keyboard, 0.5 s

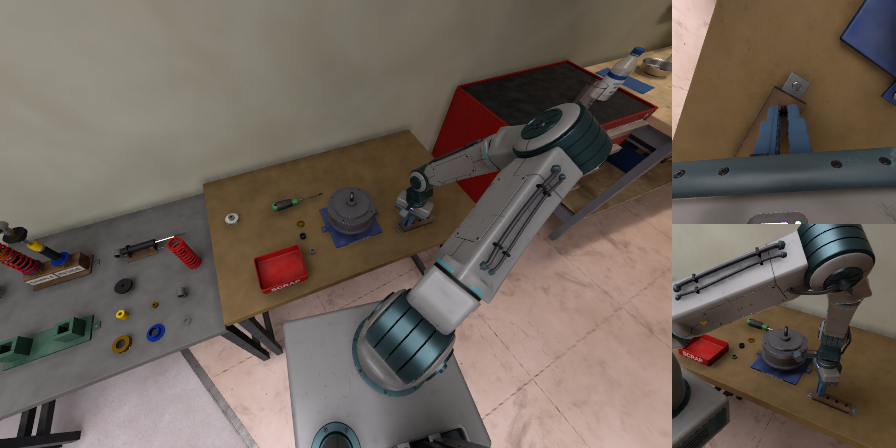R 253 767 535, -1 100 0, -84 -1 54, 8. Base. Head -12 55. Camera 797, 0 82 57, 100 0 0

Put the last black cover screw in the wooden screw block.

> f7 x7
